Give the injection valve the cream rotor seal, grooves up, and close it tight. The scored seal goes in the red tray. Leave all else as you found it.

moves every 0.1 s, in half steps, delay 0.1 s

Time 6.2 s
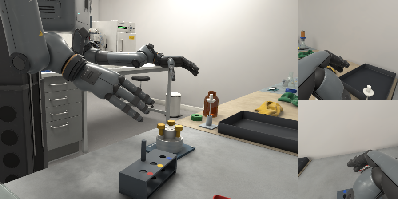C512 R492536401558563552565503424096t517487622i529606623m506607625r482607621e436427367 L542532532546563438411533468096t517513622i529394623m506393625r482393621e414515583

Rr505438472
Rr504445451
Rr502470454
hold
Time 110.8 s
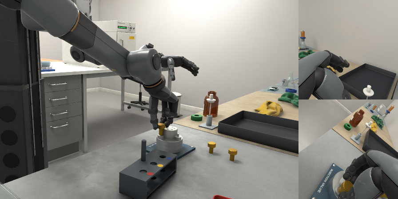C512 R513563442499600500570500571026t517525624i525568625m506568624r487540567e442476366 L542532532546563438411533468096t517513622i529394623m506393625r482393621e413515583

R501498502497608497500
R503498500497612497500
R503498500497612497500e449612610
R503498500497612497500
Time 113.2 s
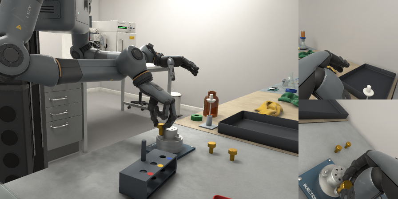C512 R514563442500600499596500472015t517531623i525563624m506564624r487540561e419515396 L542532532546563438411533468096t517513622i529394623m506393625r482393621e413515583

R499500498502390499500t502520493i499491497m500491496e544388386
R499500498503390500500t502517494i499492497m500493497r500501497
R500500500501392502500t502516495
R500500500501410502500t503517495m500492497
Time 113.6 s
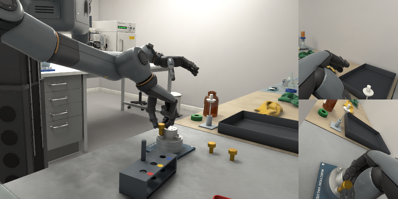C512 R513563442501600499585500553016t516531623i525563624m506565624r487541558e428492372 L542532532546563438411533468096t517513622i529394623m506393625r482393621e414515583

R500498497501428502500t503521493i499491497m500490496r500501499
R500498497501436502500t504524491i499489497m500489496
R500500497500438500500t504525491r500502499
R500500497500438500500
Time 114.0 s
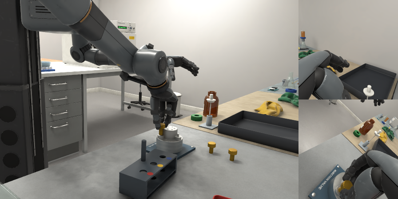C512 R513563442501600500544500590016t517531623i525563624m506564624r487542557e448470366 L542532532546563438411533468096t517513622i529394623m506393625r482393621e413515583

R502500499501438502500t503523491
R502500499500434503500t502521492i499489496
R500500500498416501500t502518494i499490497m500491497
R501500502500398500500t502516495i499491497
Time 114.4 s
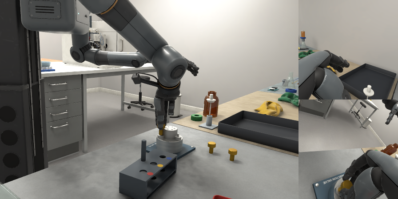C512 R514563442501600500496500600015t517532623i525564624m506565624r486543556e460465369 L542532532546563438411533468096t517513622i529394623m506393625r482393621e413515583

R501500502501390502500m500492497
R501500502500388503500t501515495i499492498
R501500502498388501500m500493497e567524559
R500500500497388500500t501515495i499493498
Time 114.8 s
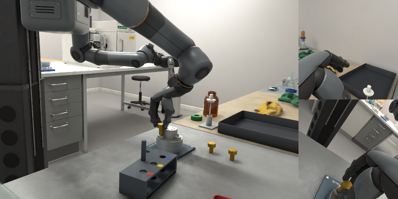C512 R514563442501600502424500566016t517531623i525563624m506564624r486543556e472473378 L542532532546563438411533468096t517513622i529394623m506393625r482393621e414515583

R498500501497388500500
R500500503497390500500t502516495e546506553
R500500503500390500500t502518494i499492497m500492497
R498500501500388500500t502521493i499491497
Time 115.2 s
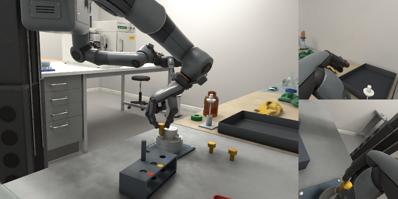C512 R514563442500600502401501488016t517531623i525563624m506564624r486543556e484475390 L542532532546563438411533468096t517513622i529394623m506393625r482393621e413515583

R498498501499388498500t502522492m500491496
R498498501499396498500t502525491i499489496m500489495e520486520
R498498501499436498500
R497498500499478498500
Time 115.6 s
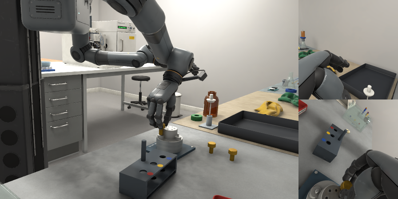C512 R514563443499600502437501422016t517531623i525563624m506564624r486543556e489474396 L542532533546563438411533468096t517513622i529394623m506393625r482393621e413515583

Ri499489497m500489496
Rt502523492i499490497m500490496
Rt502517495i499493498m500493497
Rt500506499i500497499m500497499
R497500500499510498500t500499500i500501500m500501500
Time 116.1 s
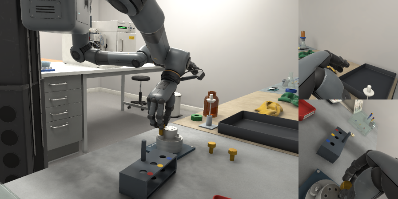C512 R514563443500600501440501420016t517530623i525563624m506563624r486543556e490473397 L542532532546563438411533468096t517513622i529394623m506393625r482393621e413515583

R497500500499546498500t500499500
R499500498500584500500t500499500i500502500m500502500
R500500497500604500500t500499500i500502500m500503500
R500500497500608500500t500499500i500503500
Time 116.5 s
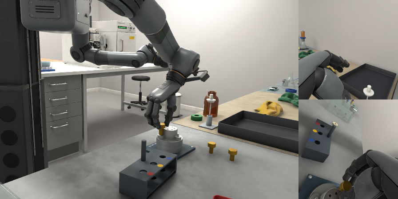C512 R514563442500600501412501452021t516527624i525564624m506565624r486543556e488475395 L542532532546563438411533468096t517513622i529394623m506393625r482393621e413515583

R499500498500610500500t501499499i500502500m500501500e468498459
R497500500500610500500
R497500500502610499500t500499500r500499502
R499500498502612499500i500501500m500501500r500498505
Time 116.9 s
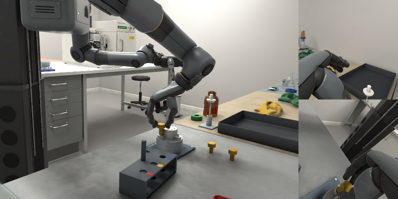C512 R514563442500600500405500532024t517526623i525567624m506567624r486543556e481475387 L542532532546563438411533468096t517513622i529394623m506393625r482393621e414515583

R499500498500612500500r500497506e436480441
R497500500500610500500i500501500r500498506
R498500501502610499500i500501500r500499505
R498500501500608497500r500500504e438460456
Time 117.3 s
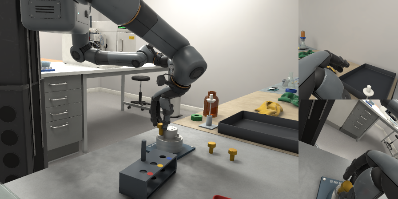C512 R514563442500600500461500592026t517525624i525568624m506568624r487540563e468472375 L542532532546563438411533468096t517513622i529394623m506393625r482393621e414515583

R498500501500592497500
R498500501502574499500
R500500503502566499500r500500501e456500483
R498500507502564499500e436532484
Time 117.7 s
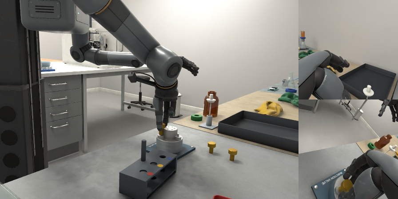C512 R514563441500600499525501597026t517525624i525568624m506568624r487540566e457465368 L542532532546563438411533468096t517513622i529394623m506393625r482393621e414515583

R495498507502564499500e421560491
R497498505500564497500e415572499
R498498504500570497500
R501498504500586497500
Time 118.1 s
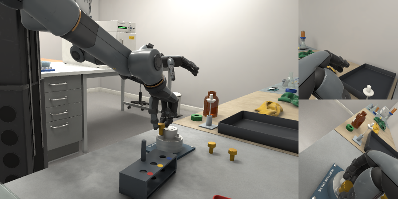C512 R513563442499600500567501574026t517525624i525568624m506568624r487540567e443476366 L542532532546563438411533468096t517513622i529394623m506393625r482393621e414515583

R503498503499604496500
R504498499497612497500
R503496497497614497500
R503498500497612497500
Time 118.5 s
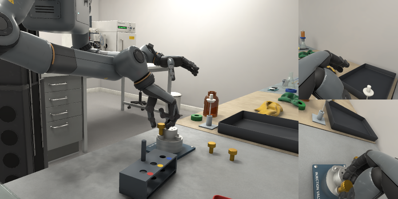C512 R513563442499600501600501506026t517525624i525568624m506568624r487540567e422501380 L542532532546563438411533468096t517513622i529394623m506393625r482393621e414515583

R504498502499612498500e495586629
R504498502497612500500
R503496500497612500500
R501496502497610500500e548538620
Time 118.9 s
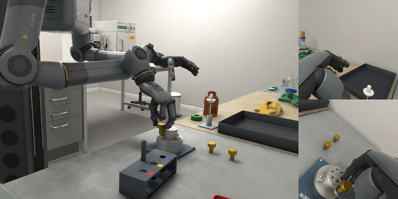C512 R514563442499600501571501430026t517525624i525568624m506568624r487540567e419520407 L542532532546563438411533468096t517513622i529394623m506393625r482393621e414515583

R501496502497596500500e554522593
R501496502497556500500
R500498500497518500500
hold
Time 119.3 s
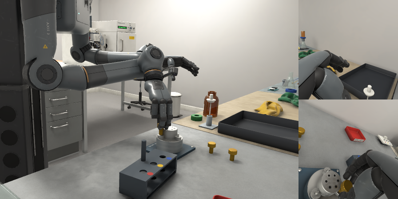C512 R514563442500600500523501403026t517525624i525568624m506568624r487540567e428526426 L542532533546563438411533468096t517513622i529394623m506393625r482393621e413515583

hold
hold
hold
R503498500
